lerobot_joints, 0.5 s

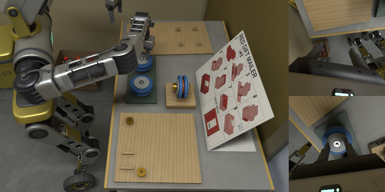R joints 98 1 -105 72 -77 78 8, 469 47 85, 0 0 -100, 86 -50 0, 46. L joints 104 70 -99 111 -84 92 5, 400 322 141, 0 0 -100, -58 -82 0, 83. Torso joints 416. Base. Camera 269 -777 909, 15 58 -80, 97 -25 0
{"right_j1.pos": 98.2, "right_j2.pos": 1.1, "right_j3.pos": -105.3, "right_j4.pos": 71.6, "right_j5.pos": -77.1, "right_j6.pos": 78.4, "right_j7.pos": 8.4, "right_grip.pos": 42, "left_j1.pos": 104.1, "left_j2.pos": 69.6, "left_j3.pos": -99.0, "left_j4.pos": 110.5, "left_j5.pos": -83.8, "left_j6.pos": 92.3, "left_j7.pos": 5.4, "left_grip.pos": 75, "t1.pos": 415.8, "forward.pos": 0.0, "left.pos": 0.0, "turn_left.pos": 0.0}

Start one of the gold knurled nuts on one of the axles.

{"right_j1.pos": 102.4, "right_j2.pos": 14.1, "right_j3.pos": -103.5, "right_j4.pos": 88.5, "right_j5.pos": -77.5, "right_j6.pos": 80.0, "right_j7.pos": -0.8, "right_grip.pos": 42, "left_j1.pos": 104.1, "left_j2.pos": 69.6, "left_j3.pos": -99.0, "left_j4.pos": 110.5, "left_j5.pos": -83.8, "left_j6.pos": 92.3, "left_j7.pos": 5.4, "left_grip.pos": 75, "t1.pos": 415.8, "forward.pos": 0.0, "left.pos": 0.0, "turn_left.pos": 0.0}
